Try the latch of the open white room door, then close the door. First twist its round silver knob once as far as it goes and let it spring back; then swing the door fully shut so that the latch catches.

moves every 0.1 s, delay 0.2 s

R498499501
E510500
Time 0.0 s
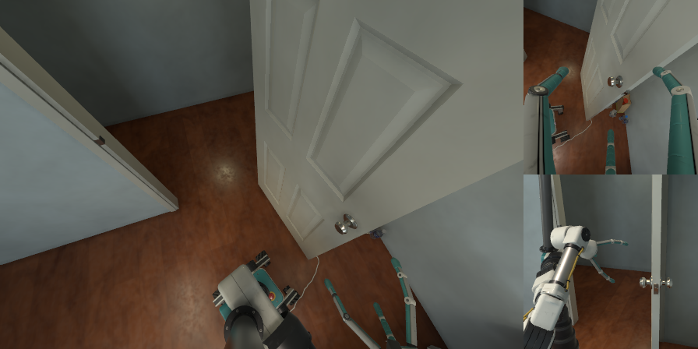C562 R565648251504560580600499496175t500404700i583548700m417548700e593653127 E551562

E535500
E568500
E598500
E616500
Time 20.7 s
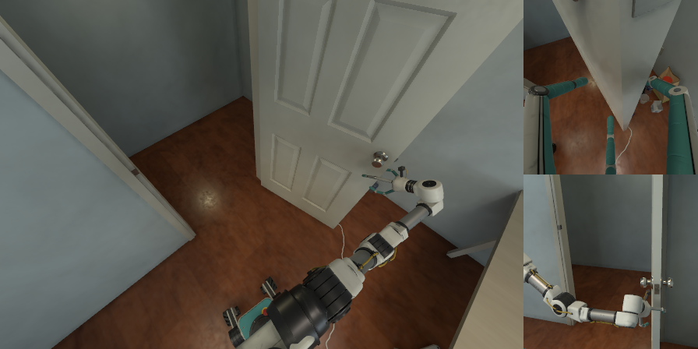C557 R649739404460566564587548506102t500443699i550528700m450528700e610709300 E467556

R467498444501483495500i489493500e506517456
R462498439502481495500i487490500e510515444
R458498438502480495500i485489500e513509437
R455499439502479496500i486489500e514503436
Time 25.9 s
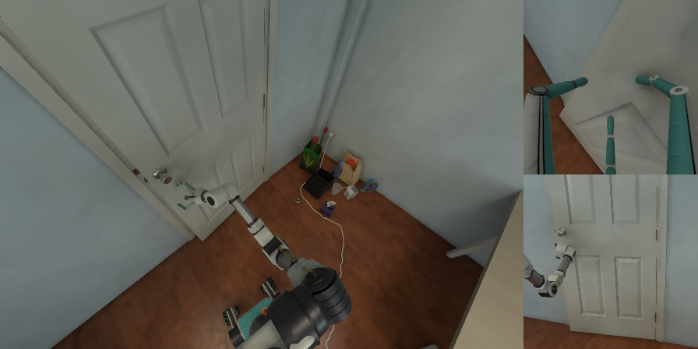C556 R390746382424555534530483594104t500443699i553530700m450528700e513737306 E467556

R479500518503504502500
R482500515503504502500
R484500513503504501500
R485499511502503501500
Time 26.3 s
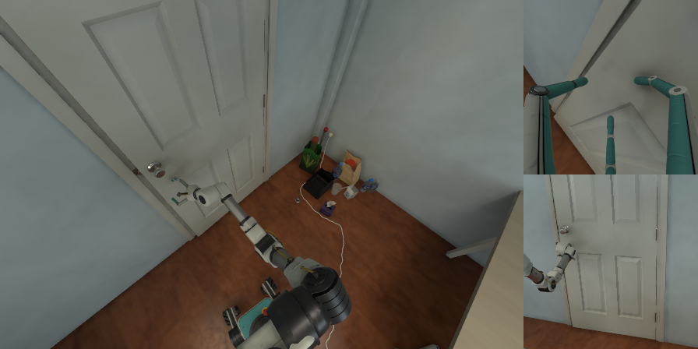C556 R381746390425551541536480591102t500443699i550529700m450528700e505733308 E467556

R486500511
R486501513501501500500i504502500
R487500512i504503500
R491500509i506505501
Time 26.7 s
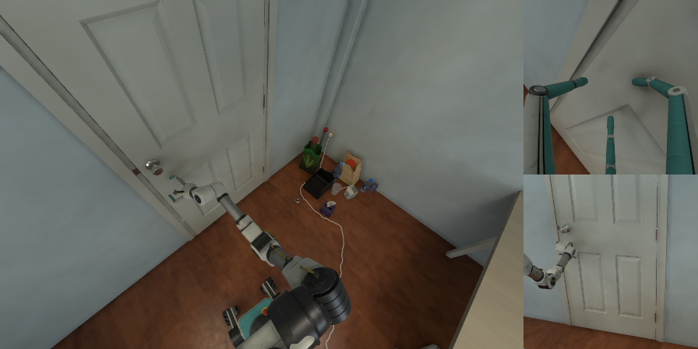C556 R376746395425549545539478589100t500443699i547527699m450528700e501730310 E467556

R492500506499500499500i510509502
Ri515512503
R495501503i519515503
Ri522517503
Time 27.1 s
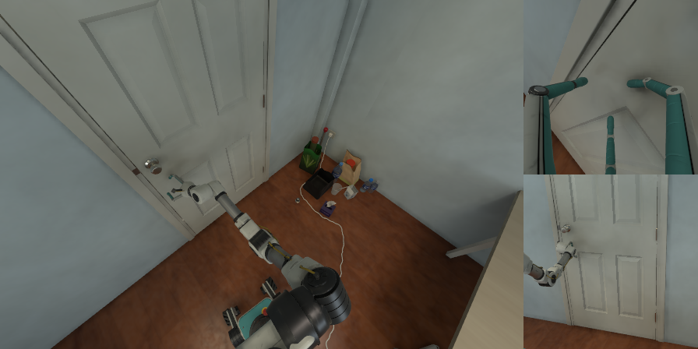C556 R373746398425548546540477589092t500443699i538519697m450528700e498727312 E467556

Ri525520503
R499500500498500498500t500499500i528522503m499501500
R508499491497500496500t500493500i536527501m495504500e502504496
R518498481496500494500t500488500i542530498m490506500e512511495
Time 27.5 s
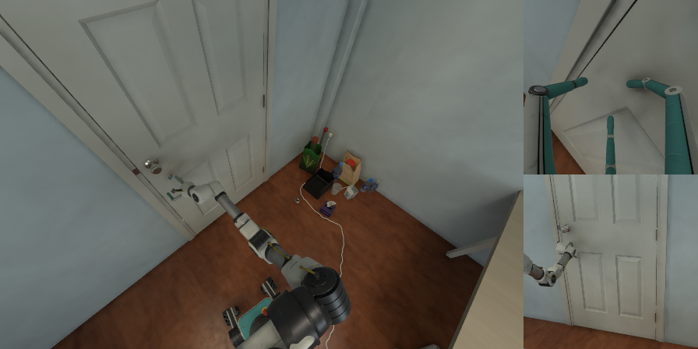C556 R373746398425548546540477589092t500443699i538520697m450528700e498727312 E467556

R528494470495500493500t500488500i541530494m489506500e527513502
R535493462495500492500i534524492e539512510
R540496456494500491500i509506496e545509516
R541498453494500491500i485488504e543508513
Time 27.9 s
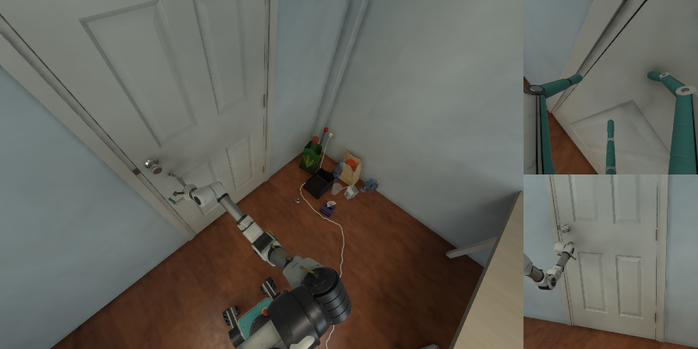C556 R380746391428553545539478589141t500430700i578549697m440535700e503731309 E467556

R541498453494499491500i479484505e542503515
R538499455494499491500i483487504e536502512
R534498460495499492500
R526499468496499494500
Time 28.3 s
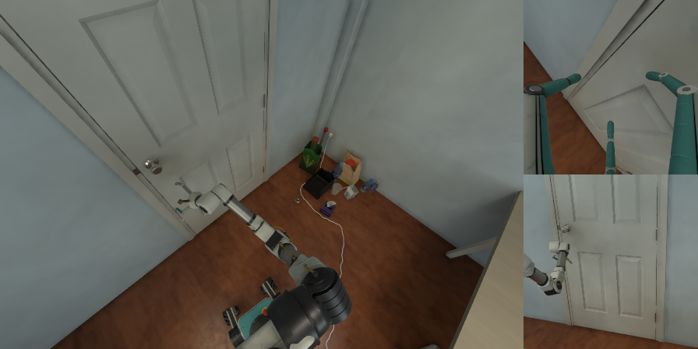C556 R394746376434562542537479590133t500429700i567539699m438535700e517734313 E467556

R516499480497500496500
hold
hold
hold
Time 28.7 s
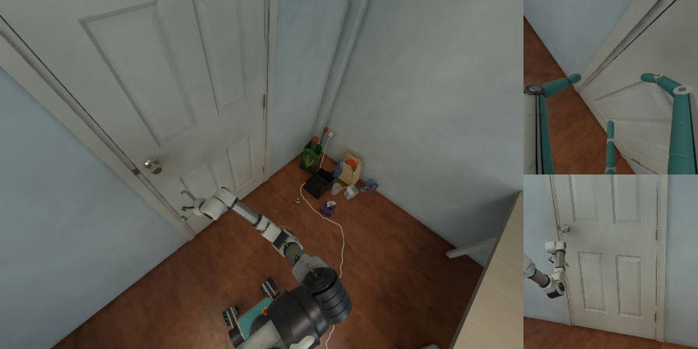C556 R402747367438568539536481591130t500429700i562536700m438535700e525735315 E467556

hold
hold
hold
hold
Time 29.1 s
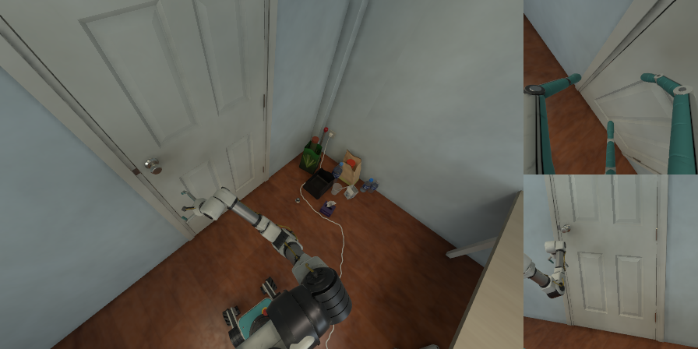C556 R402747366438569538536481591130t500429700i562536700m438535700e525735315 E467556

hold
hold
hold
hold
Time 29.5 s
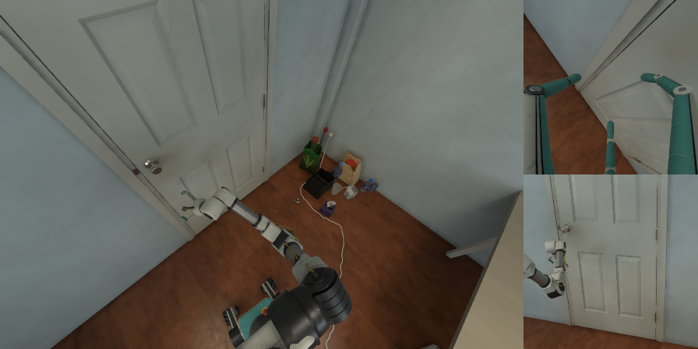C556 R402747366438569538536481591130t500429700i562536700m438535700e525735315 E467556

done
